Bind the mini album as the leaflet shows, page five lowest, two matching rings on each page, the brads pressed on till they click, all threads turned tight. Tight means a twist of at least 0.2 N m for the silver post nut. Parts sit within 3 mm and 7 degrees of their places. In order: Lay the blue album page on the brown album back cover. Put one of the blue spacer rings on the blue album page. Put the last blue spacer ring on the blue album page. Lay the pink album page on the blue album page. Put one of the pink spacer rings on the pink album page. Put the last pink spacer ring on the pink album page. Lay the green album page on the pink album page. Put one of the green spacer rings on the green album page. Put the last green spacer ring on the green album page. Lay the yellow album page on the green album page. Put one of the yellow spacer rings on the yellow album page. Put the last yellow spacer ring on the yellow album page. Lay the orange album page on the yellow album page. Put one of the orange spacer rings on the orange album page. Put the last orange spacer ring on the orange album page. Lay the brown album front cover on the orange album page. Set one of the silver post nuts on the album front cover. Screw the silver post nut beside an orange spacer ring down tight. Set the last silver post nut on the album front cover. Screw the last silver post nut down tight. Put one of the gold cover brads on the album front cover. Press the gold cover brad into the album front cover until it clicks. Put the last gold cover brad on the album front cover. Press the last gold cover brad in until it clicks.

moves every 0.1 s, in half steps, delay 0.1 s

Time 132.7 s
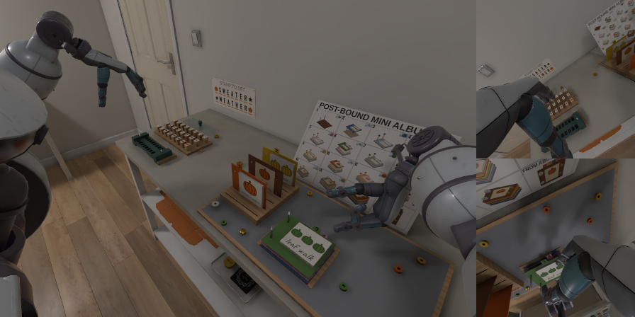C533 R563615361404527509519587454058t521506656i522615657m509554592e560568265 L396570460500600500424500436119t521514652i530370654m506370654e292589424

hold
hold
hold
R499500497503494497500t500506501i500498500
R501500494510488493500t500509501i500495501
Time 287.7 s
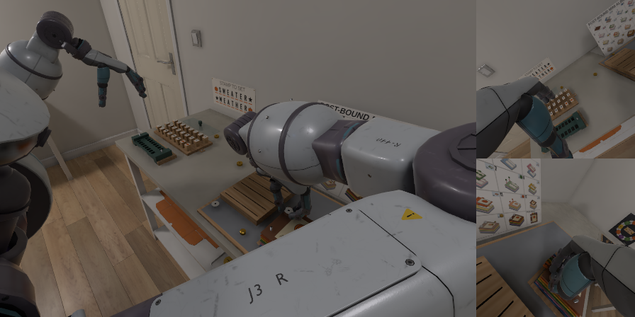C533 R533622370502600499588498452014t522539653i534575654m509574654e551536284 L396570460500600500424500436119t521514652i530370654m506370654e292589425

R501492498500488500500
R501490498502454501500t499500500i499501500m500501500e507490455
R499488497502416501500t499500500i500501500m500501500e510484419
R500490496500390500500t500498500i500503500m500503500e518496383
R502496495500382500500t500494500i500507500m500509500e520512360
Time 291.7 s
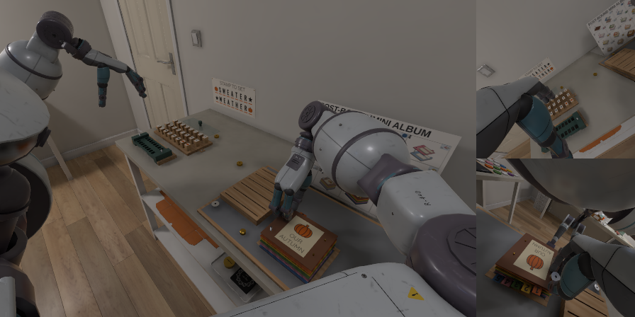C533 R533621370498600498426497433020t522537653i534577654m509578654e557563283 L396570460500600500424500436119t521514652i530370654m506370654e292589425

Ri500496500m500501500
Rt500502500i499500500m500499500
Rt501511497i499497498m499494498
Rt502520494i498493497m499490496
Rt501516496i499493498m500492497
R500500500500534500500i499493498e505496474
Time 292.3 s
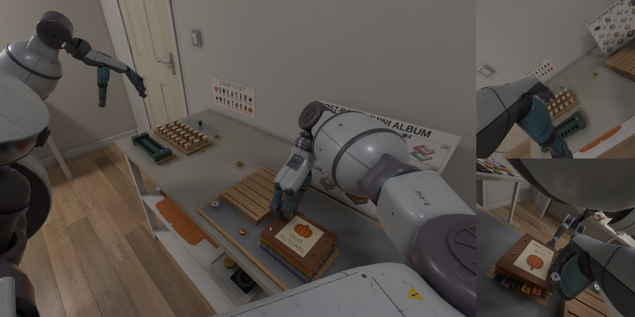C533 R533622370498600498426497433016t522539652i533575654m509576654e557563283 L396570460500600500424500436119t521514652i530370654m506370654e292589425

R500500500500582500500m500492497
R501500498500614500500t501516495i499492497m499491496e518504398
R501500498502622501500t501519494i499491497m499490496e515500379
R501500498502622501500t502520493m499489495e509496368
R501500498504622502500i498491497e501488367
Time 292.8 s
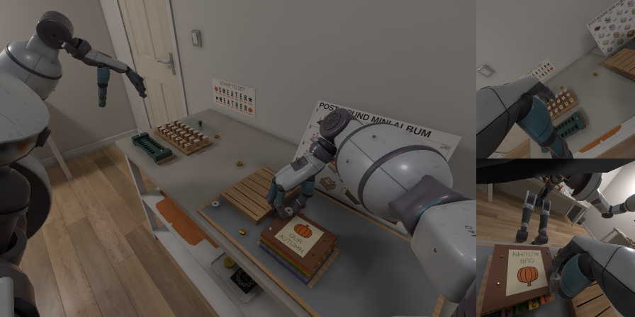C533 R533622370498600499400498497015t521540653i534574654m509576654e560562266 L396570459500600500423500436119t521514652i530370654m506370654e292590425

R501500498504614502500
R498498499504600502500e490478397
R498498499504590502500
R498498499504578500500e485462436
R498498499503566499500
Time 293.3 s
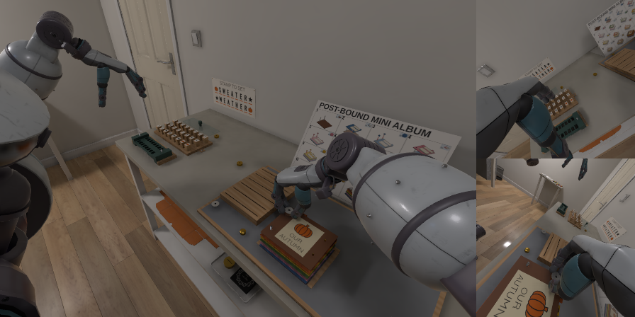C533 R533622370498600501440498580015t521540652i533574654m509576654e558557239 L396570460500600500424500436119t521514652i530370654m506370654e292590425

R498498499503560499500e486454472
R497500501502558501500
R496498498502558501500e492480483
R496498498501560498500e500510491
R498500499499560497500
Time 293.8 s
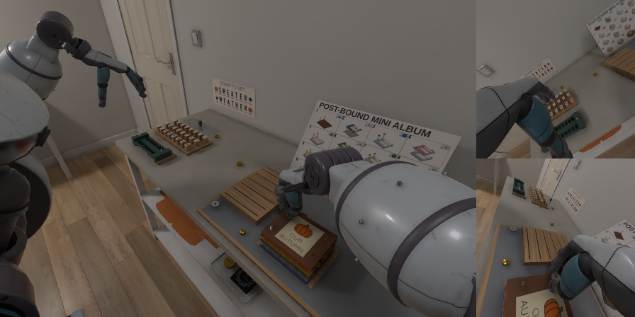C533 R533622370499600502497498600015t521540652i533574654m509576654e556549231 L396570460500600500424500436119t521514652i530370654m506370654e292590425

R500498500501560498500
R499498502501566498500
R499498502501572498500
R499498502499578497500e507480562
R499500502498586499500
